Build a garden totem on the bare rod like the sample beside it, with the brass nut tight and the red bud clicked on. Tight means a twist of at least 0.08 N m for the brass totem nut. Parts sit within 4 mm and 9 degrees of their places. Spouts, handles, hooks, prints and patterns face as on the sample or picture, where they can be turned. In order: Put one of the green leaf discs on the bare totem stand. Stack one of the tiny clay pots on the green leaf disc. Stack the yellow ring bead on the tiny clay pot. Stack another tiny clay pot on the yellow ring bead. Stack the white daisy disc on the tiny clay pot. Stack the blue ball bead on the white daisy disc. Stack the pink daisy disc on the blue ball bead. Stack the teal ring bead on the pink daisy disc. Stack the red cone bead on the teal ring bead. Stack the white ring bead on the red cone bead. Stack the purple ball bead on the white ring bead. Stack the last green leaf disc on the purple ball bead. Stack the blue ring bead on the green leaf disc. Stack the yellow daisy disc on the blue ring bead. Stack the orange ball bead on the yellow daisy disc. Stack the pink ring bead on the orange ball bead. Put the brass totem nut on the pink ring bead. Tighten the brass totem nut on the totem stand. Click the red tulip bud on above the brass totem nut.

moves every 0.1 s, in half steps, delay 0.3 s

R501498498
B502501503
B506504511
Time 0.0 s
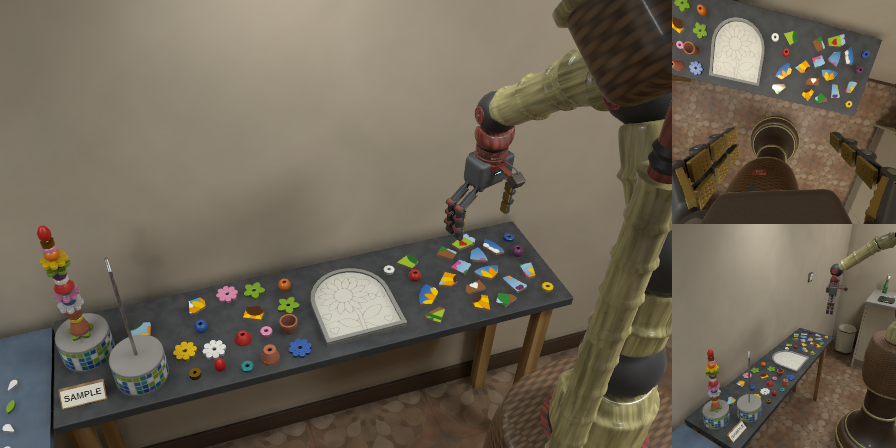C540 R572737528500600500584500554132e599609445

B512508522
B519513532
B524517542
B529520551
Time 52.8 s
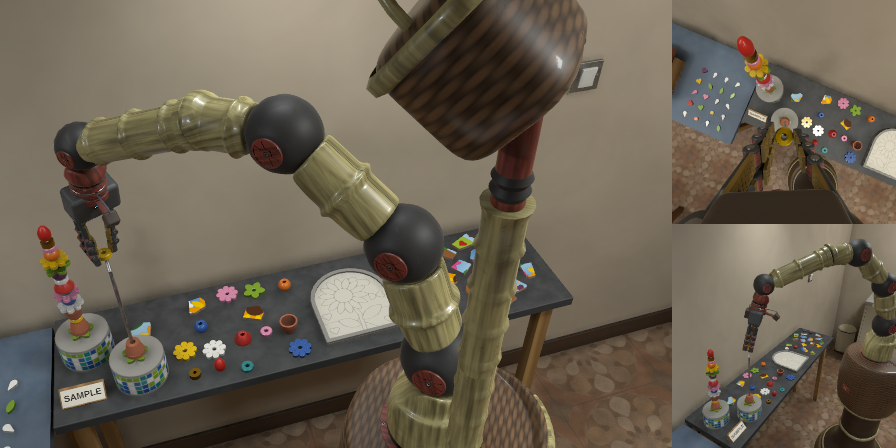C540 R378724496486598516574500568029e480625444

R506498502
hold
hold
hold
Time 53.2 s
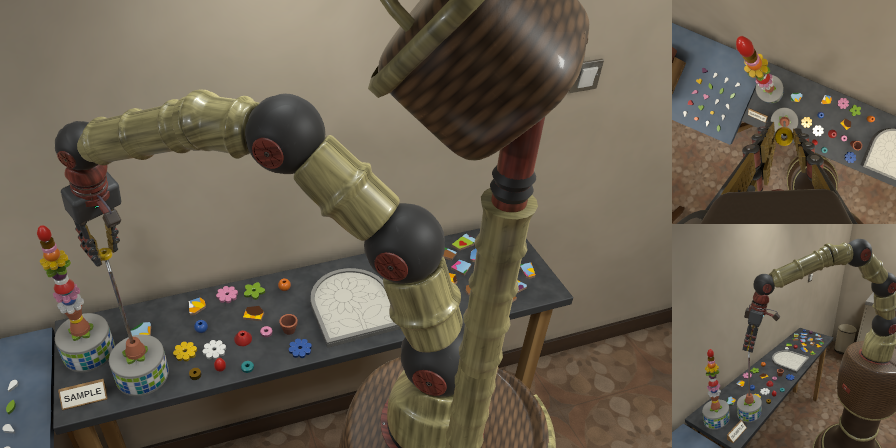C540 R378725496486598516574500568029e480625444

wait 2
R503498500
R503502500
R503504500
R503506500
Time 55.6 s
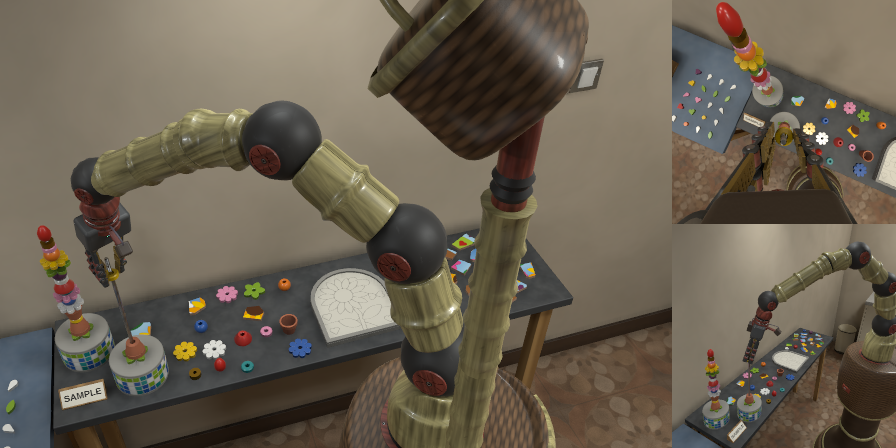C540 R379745496478595524574500568029e478630444

R502598501502498501500
R503598500
R504588498
R504578498
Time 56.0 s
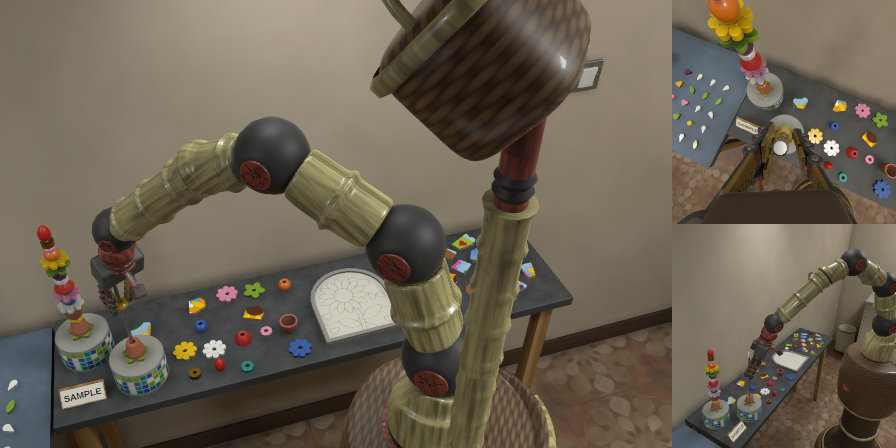C540 R378767496476593527574500568029e471639446

R503558500
R503542500
R503522500
R503506500500500500515
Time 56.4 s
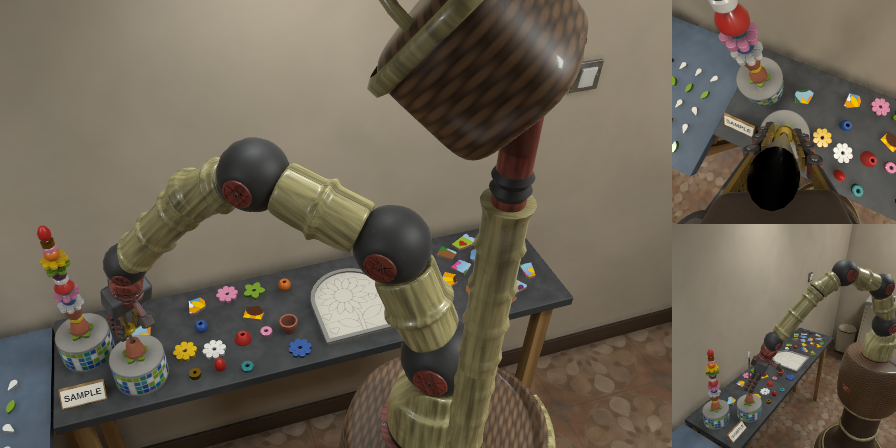C540 R379784496475593527573500568029e466646448

R503496500
hold
hold
hold
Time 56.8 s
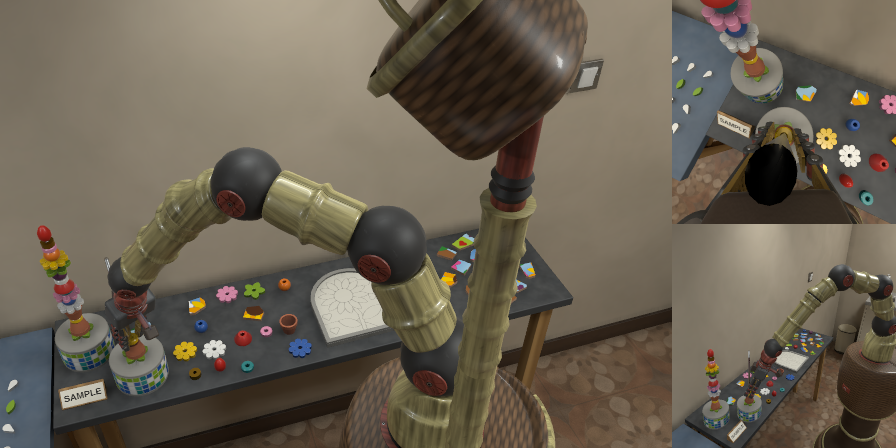C540 R379790496475593527573500568029e464650449

hold
hold
hold
hold
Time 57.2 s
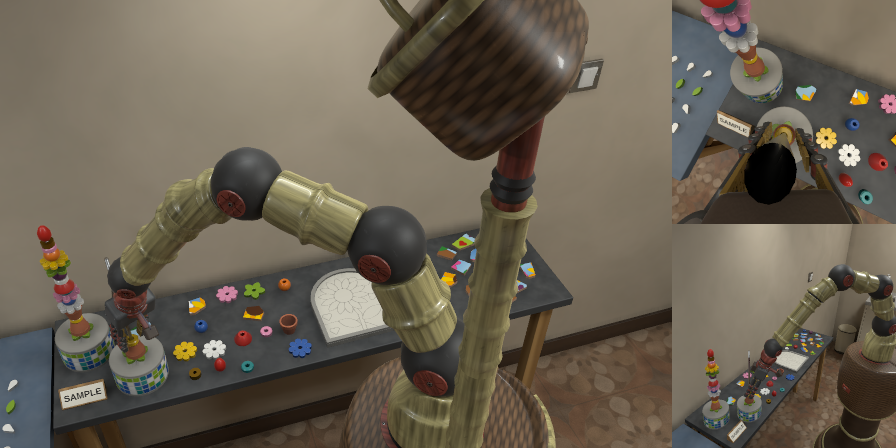C540 R379790496475593527573500568041e464650449

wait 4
R501496498
hold
hold
hold
R521486482
R539478462
R548472454500498500500
R555474461500492500513
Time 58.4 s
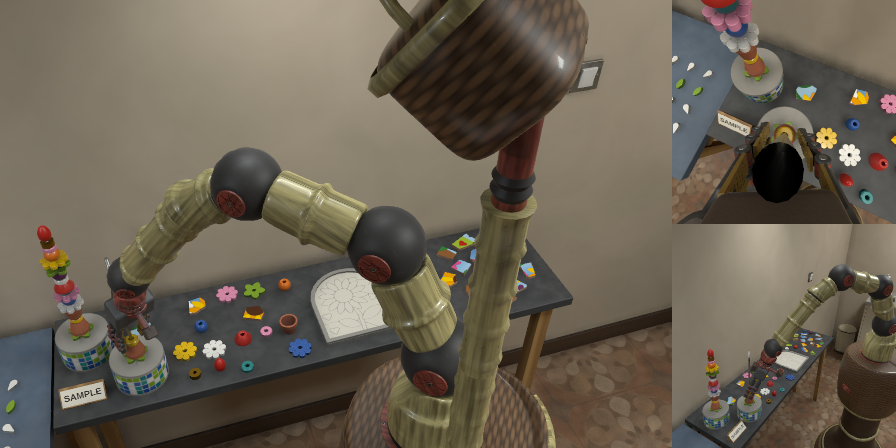C540 R379790496475593527573500568044e465649448

R568478485500482500500
R579484513498474499500
R574490530498476499500
R558494534498480499500
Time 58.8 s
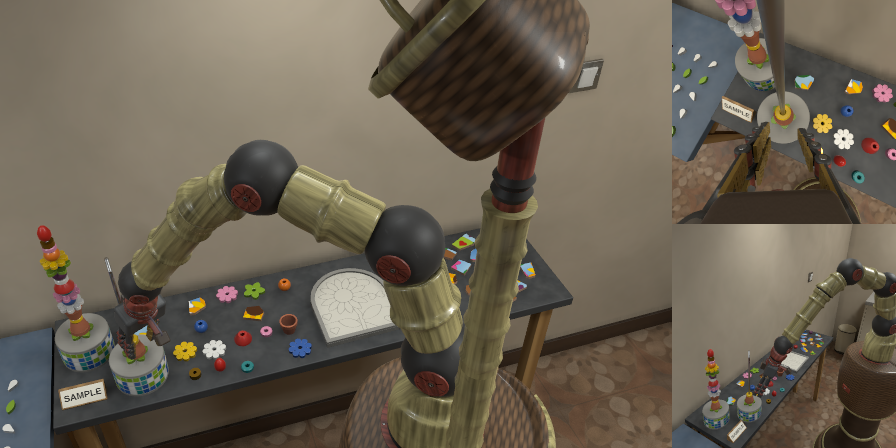C540 R388785488474593527571500570044e471643444

R549496532498482499500
R547498531498484499500
R545500531500484497500
R542500531500484497500
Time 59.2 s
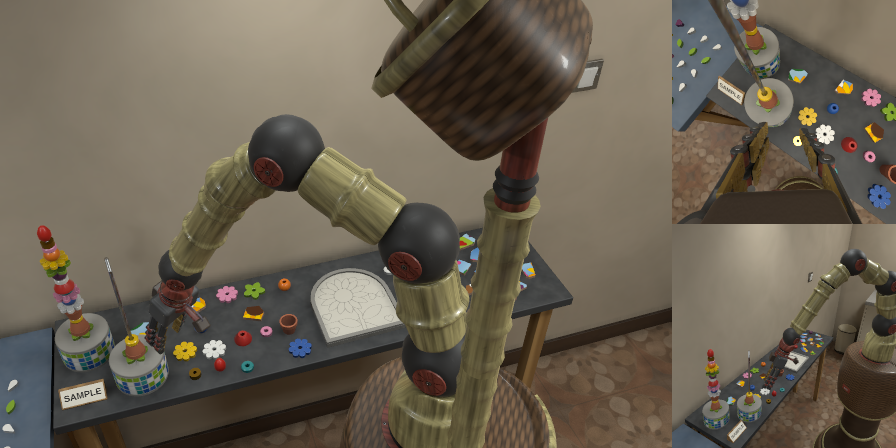C540 R404783493470593521557500582057e480633450

R540500530500482500500
R539500529500482500500
R545504534500480500500
R560514544501472498500
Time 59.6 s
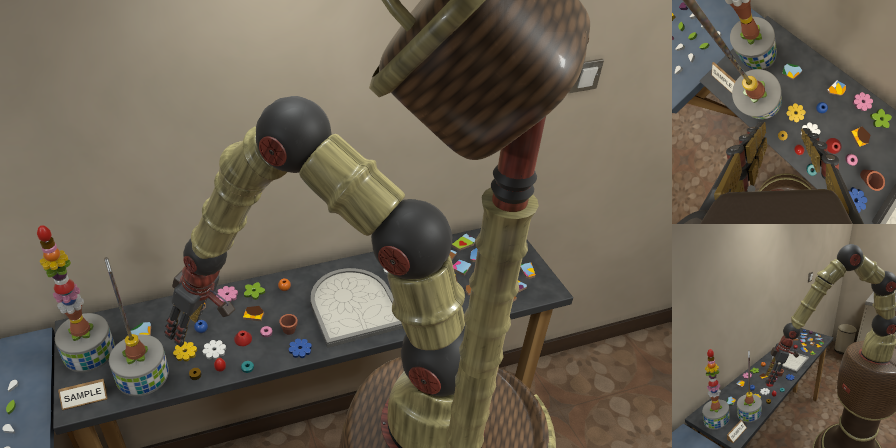C540 R411784498469593517549500587057e483632454

R576524553501466498500
R586530557501464498500
R592534556500464500500
R594538553500468497500
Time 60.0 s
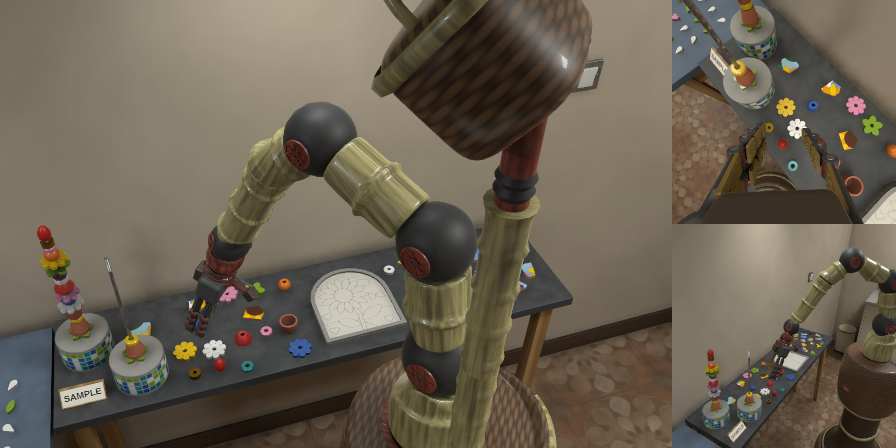C540 R423786507466593511531500595057e495639459

R594540550501472498500
R593540549501472498500
R590540546501474498500
R582540543503474497500
